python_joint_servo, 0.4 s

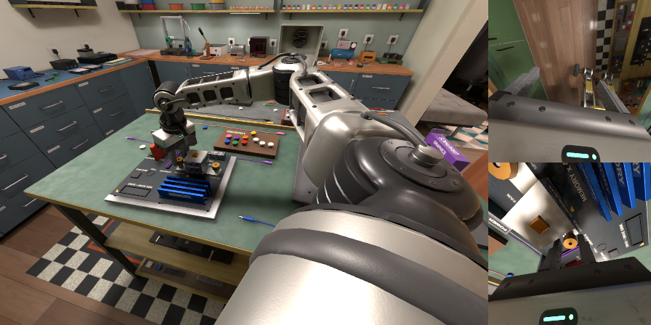R joints 98 55 -106 89 -91 72 -148, 521 -320 74, 18 0 -98, -3 100 0, 31. L joints 135 68 -105 94 -71 115 -151, 380 384 317, 0 0 -100, 0 -100 0, 110. Torso joints 414. Base. Head -55 40. Camera 89 -70 437, 44 -63 -64, -82 -57 0
right.servo_j([1.707, 0.968, -1.855, 1.555, -1.591, 1.248, -2.582])
right.gripper.move(0.031)
left.servo_j([2.362, 1.184, -1.838, 1.645, -1.231, 2.013, -2.642])
left.gripper.move(0.110)
torso.move(0.414)
base.move(0.000, 0.000, 0.000)
head.move(-0.959, 0.697)

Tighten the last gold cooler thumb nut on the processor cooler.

right.servo_j([1.689, 0.855, -1.846, 1.361, -1.458, 1.401, -2.689])
